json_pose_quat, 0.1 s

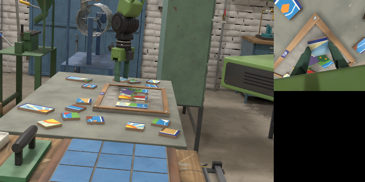R 853 36 40, 0 0 -100, 33 -95 0, 54. Base. Camera -442 1034 391, 74 -63 -24, -63 -77 8
{"arm": {"position": [0.853, 0.036, 0.040], "rotation": [0.000, -0.986, -0.166, 0.001], "gripper": 0.054}, "base": [0.000, 0.000, 0.000]}

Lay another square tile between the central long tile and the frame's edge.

{"arm": {"position": [0.840, 0.071, 0.035], "rotation": [0.000, -0.943, -0.332, 0.000], "gripper": 0.043}}
